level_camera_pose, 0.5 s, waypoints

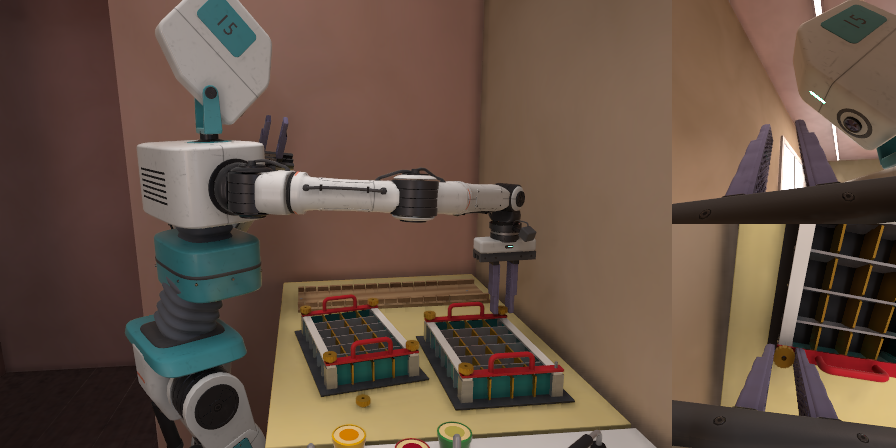R 373 449 1119, 0 100 0, -99 0 -10, 25. L -145 17 1263, 27 -75 -61, -96 -14 -26, 30. Base. Camera 1347, -1 21 98, 100 3 0
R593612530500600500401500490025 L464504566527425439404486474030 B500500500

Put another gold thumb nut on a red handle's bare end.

R593612530500600500406500533035
